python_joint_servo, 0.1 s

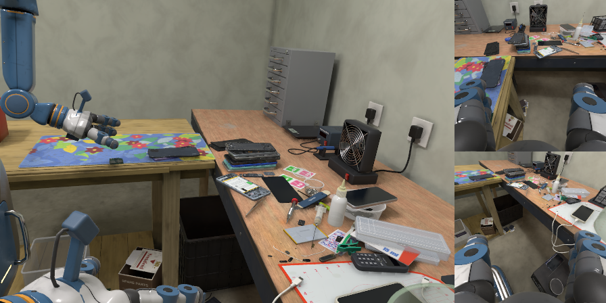R joints 79 74 44 139 -29 -16 -3, 367 -99 142, 57 70 -42, 78 -62 3, 115, tips 0 -72 116, 15 70 117, -15 70 117. L joints 76 45 -6 127 -70 -72 77, 283 474 137, 92 8 -38, 9 -100 0, 115, tips 0 72 116, 15 -71 117, -15 -71 117. Torso joints 206. Camera 392 -388 417, 23 91 -35, 97 -21 7
right.servo_j([1.386, 1.286, 0.765, 2.427, -0.498, -0.280, -0.051])
right.gripper.move(0.115)
right.move_thumb(0.000, -0.072, 0.116)
right.move_index(0.015, 0.070, 0.117)
right.move_middle(-0.015, 0.070, 0.117)
left.servo_j([1.325, 0.793, -0.101, 2.224, -1.219, -1.255, 1.351])
left.gripper.move(0.115)
left.move_thumb(0.000, 0.072, 0.116)
left.move_index(0.015, -0.071, 0.117)
left.move_middle(-0.015, -0.071, 0.117)
torso.move(0.206)

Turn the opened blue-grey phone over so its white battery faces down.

right.servo_j([1.383, 1.278, 0.769, 2.432, -0.492, -0.283, -0.048])
left.servo_j([1.320, 0.784, -0.105, 2.230, -1.218, -1.255, 1.355])
torso.move(0.184)
